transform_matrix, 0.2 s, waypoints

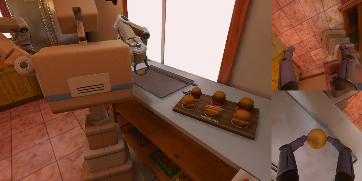R 300 -370 94, -29 16 -94, 47 88 1, 55, tips 0 -36 146, 0 36 146. L 330 371 209, 0 0 -100, 0 -100 0, 126, tips 0 75 146, 0 -74 147. Base. Camera -811 -58 572, 85 -20 -49, -26 -97 -5
right matrix: -0.834 0.468 -0.291 0.300 0.439 0.884 0.163 -0.370 0.334 0.008 -0.943 0.094; gripper: 0.055; thumb: 0.000 -0.036 0.146; index: 0.000 0.036 0.146
left matrix: 1.000 0.000 -0.002 0.330 0.000 -1.000 -0.002 0.371 -0.002 0.002 -1.000 0.209; gripper: 0.126; thumb: 0.000 0.075 0.146; index: 0.000 -0.074 0.147
base: 0.000 0.000 0.000

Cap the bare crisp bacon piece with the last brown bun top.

right matrix: -0.853 0.418 -0.313 0.254 0.392 0.908 0.145 -0.396 0.345 0.001 -0.939 0.103; gripper: 0.040; thumb: 0.000 -0.033 0.145; index: 0.000 0.031 0.146
left matrix: 1.000 0.000 -0.003 0.330 0.000 -1.000 0.000 0.371 -0.003 0.000 -1.000 0.209
